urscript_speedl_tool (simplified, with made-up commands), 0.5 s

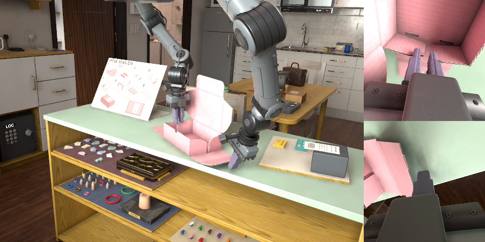R 198 486 1050, -21 90 37, 44 43 -79, 0. L 2 441 1401, 5 100 8, -87 9 -48, 16. Base. Camera 509, 1 30 95, 100 -4 0

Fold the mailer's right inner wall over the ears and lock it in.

right: speedl(in_tool([0.000, 0.002, 0.005, 0.00, 0.00, 0.00]), a=5)
right: rq_move(254)
left: speedl(in_tool([0.002, -0.003, -0.012, 0.00, 0.00, 0.00]), a=5)
left: rq_move(204)
set_base([0.000, 0.000, 0.000])
